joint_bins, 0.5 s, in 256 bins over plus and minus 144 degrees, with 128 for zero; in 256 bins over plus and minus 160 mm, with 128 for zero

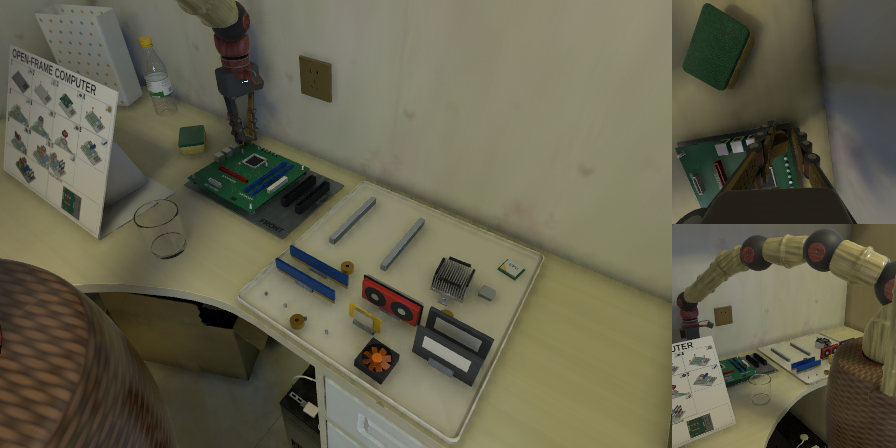R joints -6 69 14 41 1 56 -57, 829 84 824, -2 1 -100, 88 -47 -2, 24. Torso joints 313. Base. Camera -2 -407 1379, 70 21 -68, 29 -96 0

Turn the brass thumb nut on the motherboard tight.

128 125 129 130 127 127 129 57 128 128 128 128
